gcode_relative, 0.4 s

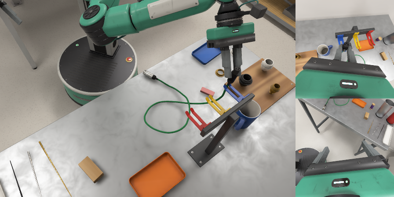R 504 15 221, 16 75 -64, 95 4 29, 110. L 509 770 304, 59 38 -71, 56 -83 2, 17. Camera 953 667 794, -50 -15 -85, -32 95 3

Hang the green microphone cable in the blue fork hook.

T2 G91 G1 X13.6 Y19.7 Z-5.5 A0.0 B0.0 C0.0 S0.0
